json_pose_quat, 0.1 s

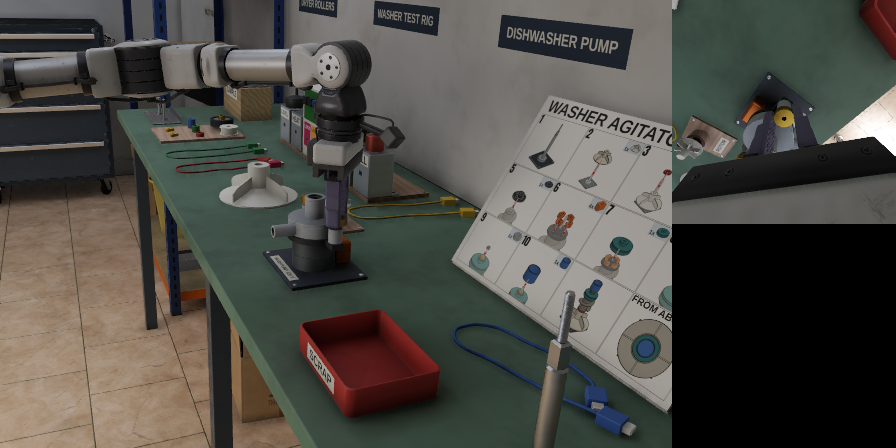R 884 -152 108, 0 0 -100, -42 -91 0, 26. Camera 719 -1073 448, 16 92 -35, 99 -16 4
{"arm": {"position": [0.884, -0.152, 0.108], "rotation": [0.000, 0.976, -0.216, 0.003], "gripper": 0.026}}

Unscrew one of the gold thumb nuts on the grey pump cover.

{"arm": {"position": [0.881, -0.152, 0.108], "rotation": [-0.002, 0.999, 0.031, 0.006], "gripper": 0.000}}
